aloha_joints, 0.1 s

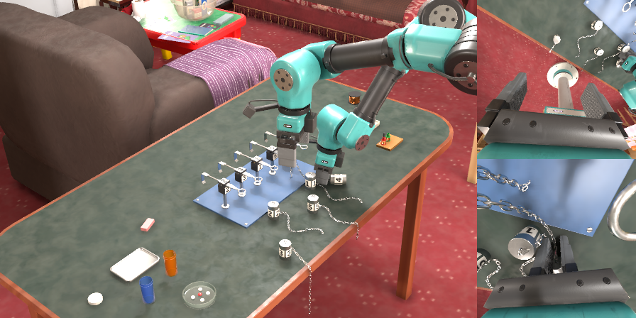R joints -11 56 101 -52 27 -129, 694 -108 18, 16 1 -99, 9 -100 0, 16. L joints -11 34 83 -21 68 20, 676 236 323, 0 0 -100, 0 -100 0, 94. Camera 305 1493 1140, 32 -78 -54, -94 -35 -4
[-0.199, 0.594, 1.449, -0.370, 1.194, 0.353, 1.00, -0.188, 0.982, 1.755, -0.905, 0.464, -2.245, 0.17]

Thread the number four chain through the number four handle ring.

[-0.199, 0.594, 1.449, -0.370, 1.194, 0.353, 1.00, -0.188, 0.982, 1.755, -0.904, 0.464, -2.245, 0.17]
